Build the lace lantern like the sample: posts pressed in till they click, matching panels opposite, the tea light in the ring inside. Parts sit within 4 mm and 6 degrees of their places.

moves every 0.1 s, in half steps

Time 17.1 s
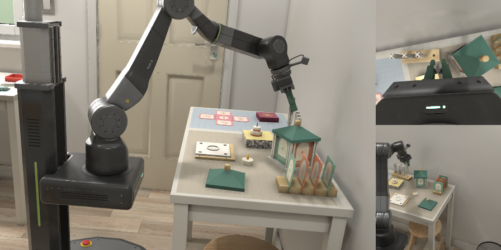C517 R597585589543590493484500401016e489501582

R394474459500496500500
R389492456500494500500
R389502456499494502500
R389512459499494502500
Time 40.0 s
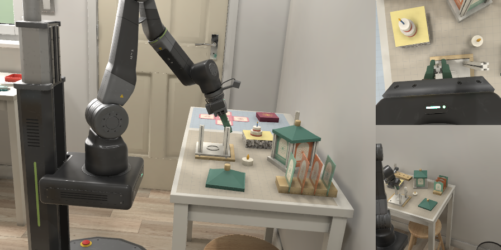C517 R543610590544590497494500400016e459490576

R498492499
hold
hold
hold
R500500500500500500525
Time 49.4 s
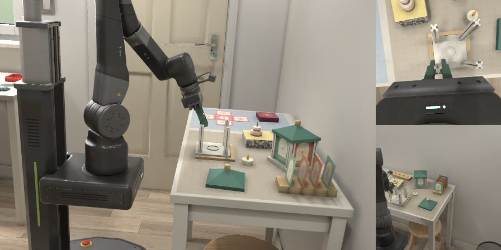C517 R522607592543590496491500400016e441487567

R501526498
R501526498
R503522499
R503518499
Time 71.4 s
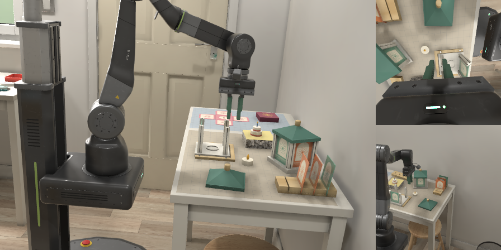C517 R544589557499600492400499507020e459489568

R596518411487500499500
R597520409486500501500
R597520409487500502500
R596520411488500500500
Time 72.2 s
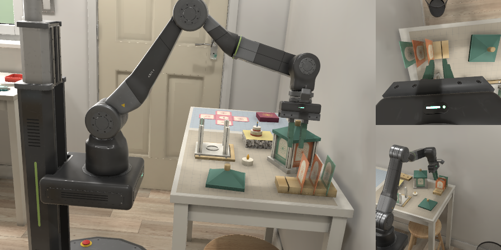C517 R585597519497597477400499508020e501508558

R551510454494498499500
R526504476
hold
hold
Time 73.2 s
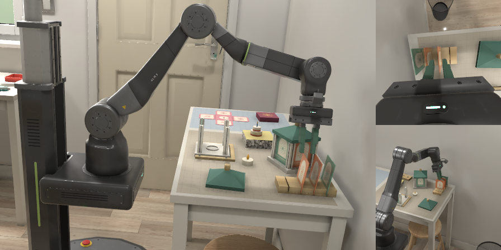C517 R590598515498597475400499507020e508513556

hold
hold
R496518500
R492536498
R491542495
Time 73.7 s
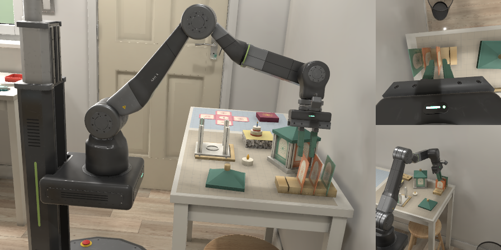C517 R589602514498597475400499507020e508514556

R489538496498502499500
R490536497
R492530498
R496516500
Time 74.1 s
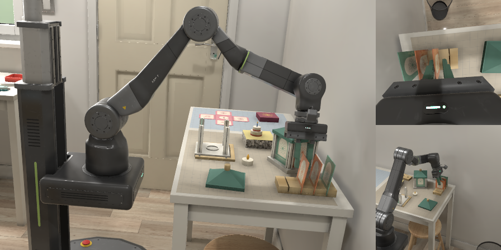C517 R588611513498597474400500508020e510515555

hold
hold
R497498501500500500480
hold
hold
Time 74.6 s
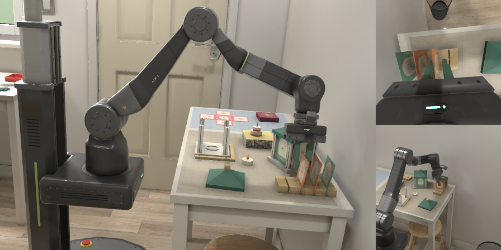C517 R587611514498597474400500508020e510515555

R500498500
hold
hold
hold
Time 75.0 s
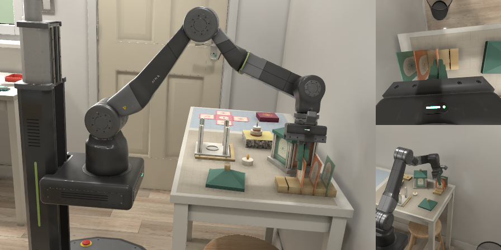C517 R587611513498597474400500508001e510515555

hold
R497478501
R495458504500498500500
R487452522501492498500
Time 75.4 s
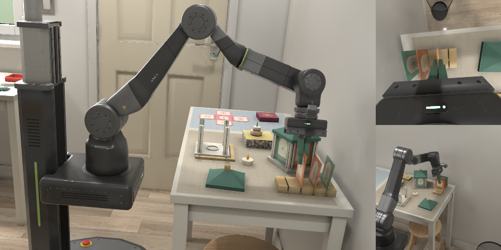C517 R587606514498597474400500507001e508513555

R477460547500484500500
R462464575500470500500
R453466593500456500500
R448468602500448500500
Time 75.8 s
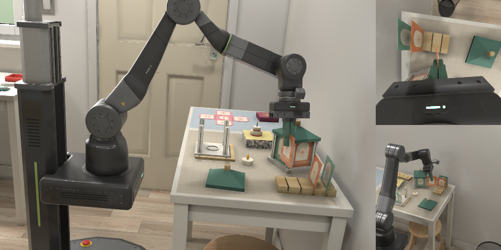C517 R579598531505597474402500480001e496504563

R448472602500446500500
R447474596500444500500
R444474593502442501500
R440474588502442501500
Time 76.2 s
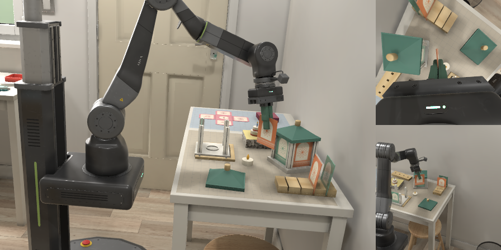C517 R567592552515597479419500441001e478495569

R438474584502442501500
R433474584502442501500
R430474582500442500500
R422474579500442500500
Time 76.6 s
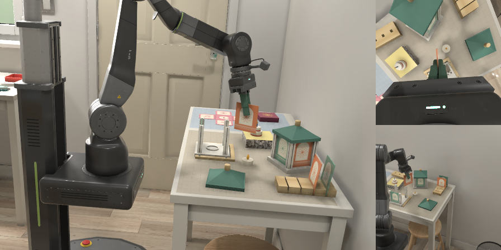C517 R552587571523596487453499412001e459489571

R417474581502444501500
R415476580502448501500
R420480575502456501500
R436490560502470501500
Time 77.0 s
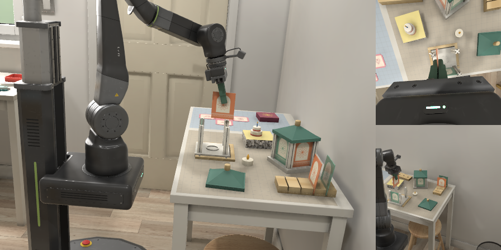C517 R534582587526596496487500401001e441487566

R456500539502482501500
R479502520
hold
R500500500
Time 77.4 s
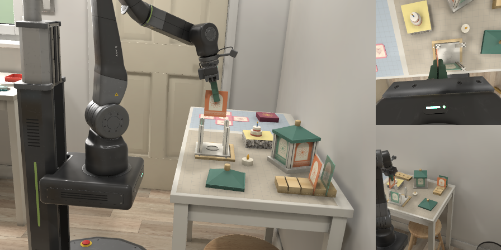C517 R530583591526597498493500400001e436487564

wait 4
R501500498
hold
hold
hold
R500504500
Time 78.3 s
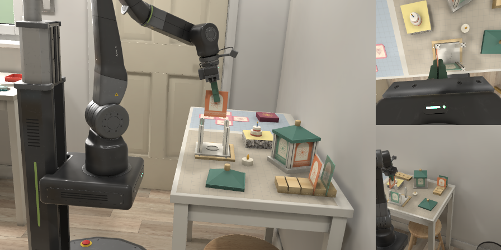C517 R530583591526597498492500400001e437487564

R498508499
R498514499
R501522498
R501536498
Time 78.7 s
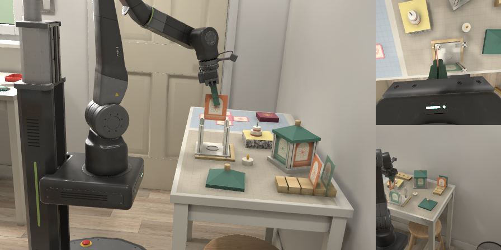C517 R530587591526597498492500400001e438487565

R498550499
R500560500
R500564500
R498564499
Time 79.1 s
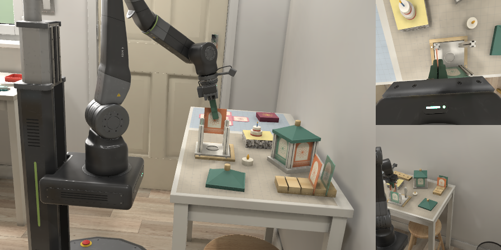C517 R530600591526597498492500400001e445487569

R498558499
R500544500
R500526500
R498512499
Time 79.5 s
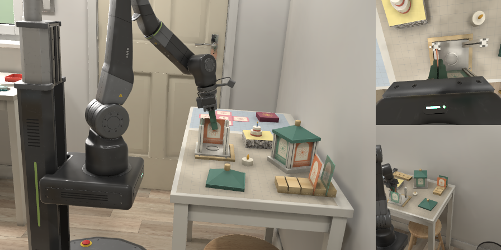C517 R530609591526597498492500400001e451488573

hold
hold
hold
R500498500498500499519
hold
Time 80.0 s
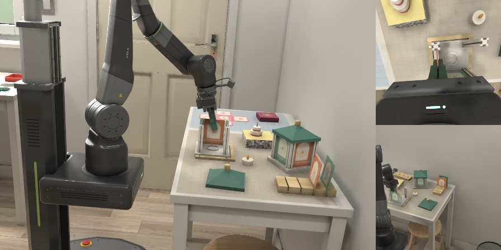C517 R530609591526597498492500400001e452488573

hold
hold
hold
hold
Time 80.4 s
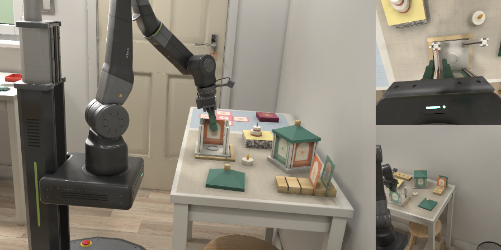C517 R530609591526596498492500400020e452488573

hold
hold
R500470500
R502438497
R512422484500506500500
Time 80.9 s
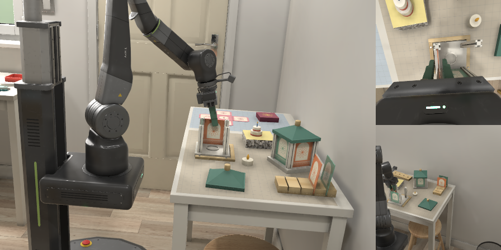C517 R530602591526596498492500400020e447488570

R528424468500514500500
R552450445501528498500
R572478422499540497500
R582496410498548496500
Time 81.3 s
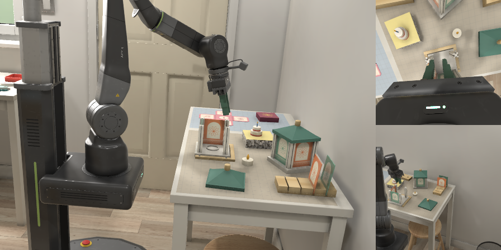C517 R541591579526596493473500404020e448488569

R584504406496554495500
R584506406496560495500
R582506407494562494500
R579506407494562494500
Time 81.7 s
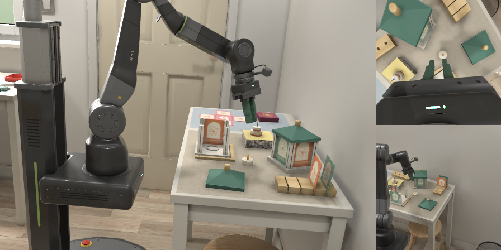C517 R559592559523595480435499424020e466491570

R578506409494560494500
R580506410494560494500
R580506410493562496500
R579506407494560499500
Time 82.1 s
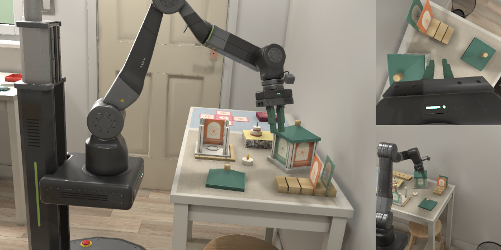C517 R577593539513594468408500461020e486499568

R578508409494556499500
R578508409495552497500
R574508416495544497500
R556512434496530500500
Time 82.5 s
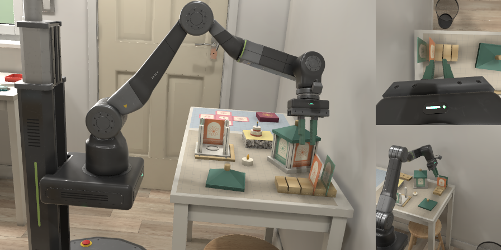C517 R594595520500592462400499499020e508513561

R537516457496518500500
R517510480
hold
hold
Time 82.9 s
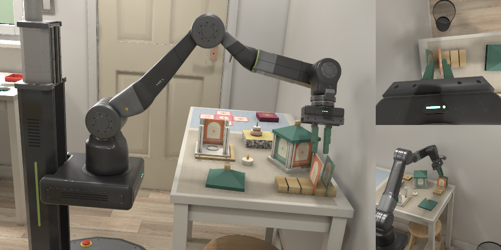C517 R599598514496592460400499508020e515520559

R499498502
R499502502
R495518497
R490534494
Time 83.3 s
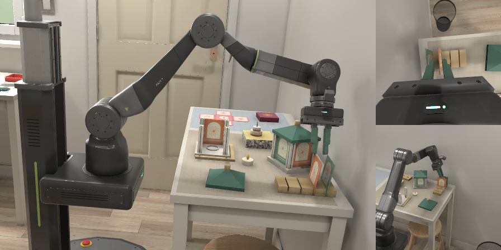C517 R599599514497592460400500507020e515520559

R488542493
R490542494
R491538495
R491530495
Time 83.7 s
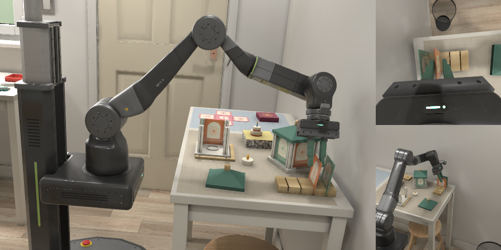C517 R597608512497592460400500507020e516521558

R492516498
R497504501501502498500
hold
R498498499500500500480
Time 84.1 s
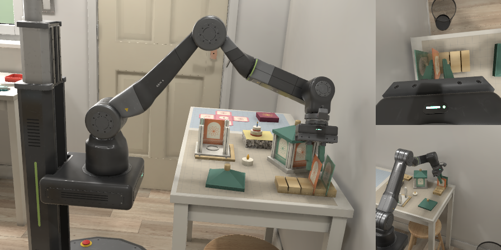C517 R596611512497592461400500508020e516521558

R498498499
hold
hold
hold
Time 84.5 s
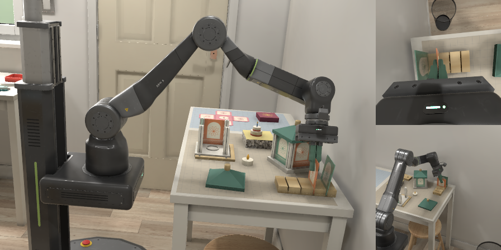C517 R596611512497592461400500508001e516521558

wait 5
R496498502
hold
hold
hold
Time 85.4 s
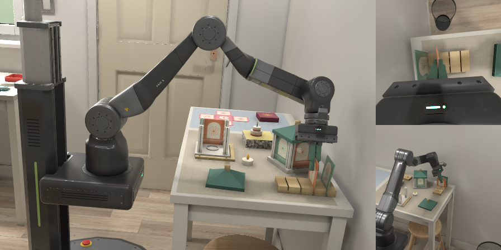C517 R596611512497592461400500508001e516521558

R498474499
R493454503500498500500
R473450521500488500500
R449456542500476500500
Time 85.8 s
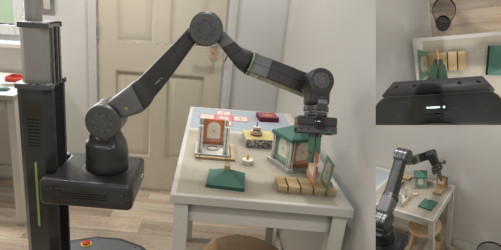C517 R594604514498592461400500504001e512517559

R426458561500460500500
R413462571500446500500
R412468573500440500500
R417470569500438500500
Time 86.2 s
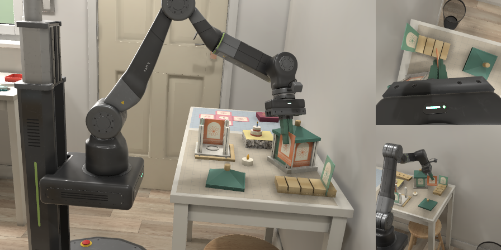C517 R577596528513592462406500467001e489500565

R422472568502438501500
R422472568502438501500
R422474568502438501500
R420474566500436500500
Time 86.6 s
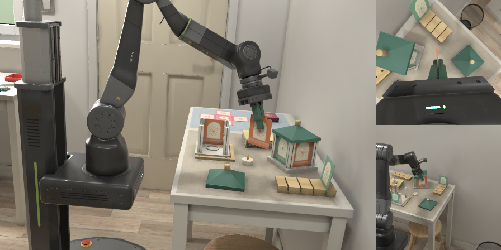C517 R560590543529592473431500427001e463490567

R418474570500436500500
R414472574502438501500
R409472578502442501500
R410476576502446501500
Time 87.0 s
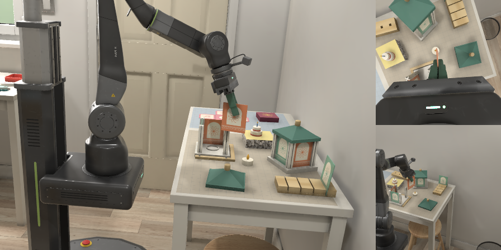C517 R541584559539591489472500404001e437487564

R425486562501460503500
R448496544501478503500
R475500522502490501500
R493500508
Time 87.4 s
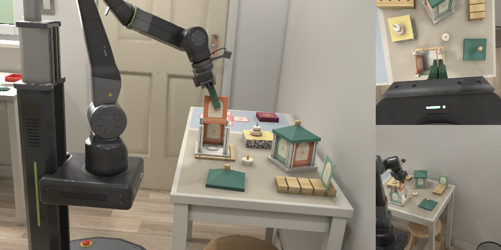C517 R529582569540592497493500400001e423488560

hold
hold
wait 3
R501500498
hold
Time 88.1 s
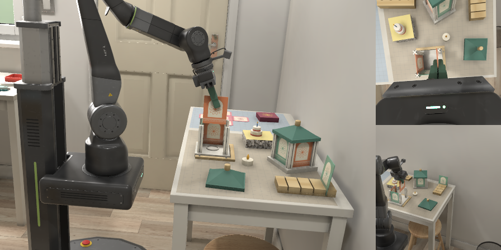C517 R529582569540592497493500400001e424488560

hold
hold
R503504499
R503510499499502502500
R503516499
